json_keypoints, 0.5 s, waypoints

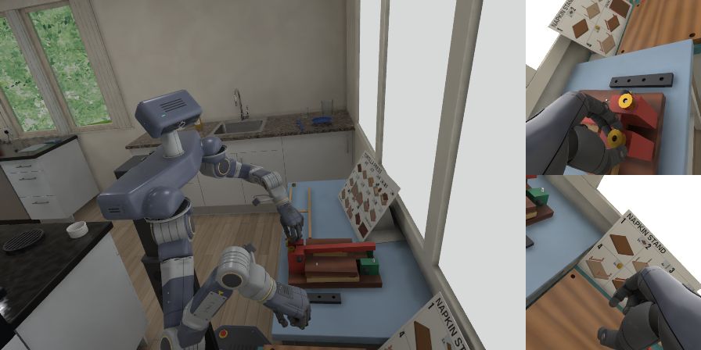R 414 -358 242, 0 0 -100, 99 17 0, 18, tips 15 24 125, 16 69 125, 7 44 74, -10 40 66, -22 39 59. L 375 94 141, -1 1 -100, -66 75 1, 18, tips 16 -33 124, 24 -66 126, 6 -66 125, -10 -40 63, -21 -39 57. Base. Camera 487 -847 887, -18 88 -43, 98 13 -13
{"right": {"points": [413.9, -358.0, 362.4, 395.2, -361.6, 242.4, 432.5, -355.1, 242.4], "thumb": [15.0, 23.6, 124.8], "index": [15.6, 69.1, 125.4], "middle": [6.6, 43.7, 73.8], "ring": [-9.9, 40.0, 65.7], "little": [-21.6, 39.1, 59.0]}, "left": {"points": [376.1, 92.8, 261.2, 362.8, 108.5, 141.5, 388.2, 80.0, 141.0], "thumb": [16.1, -32.6, 124.3], "index": [23.9, -65.8, 125.8], "middle": [5.8, -65.7, 124.8], "ring": [-10.1, -40.0, 63.0], "little": [-21.1, -39.1, 57.3]}, "base": [0.0, 0.0, 0.000]}

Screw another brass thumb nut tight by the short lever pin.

{"right": {"points": [414.1, -358.1, 362.3, 395.5, -361.7, 242.3, 432.6, -355.2, 242.2], "thumb": [15.2, 22.8, 124.8], "index": [15.5, 69.0, 125.4], "middle": [6.5, 43.9, 73.9], "ring": [-9.9, 39.9, 65.7], "little": [-21.4, 39.1, 59.0]}, "left": {"points": [379.4, 95.3, 261.5, 382.4, 106.5, 141.5, 375.3, 84.8, 141.5], "thumb": [15.3, -42.9, 121.0], "index": [22.9, -58.8, 123.8], "middle": [5.8, -60.8, 122.7], "ring": [-10.0, -41.0, 57.5], "little": [-20.8, -39.8, 52.9]}}
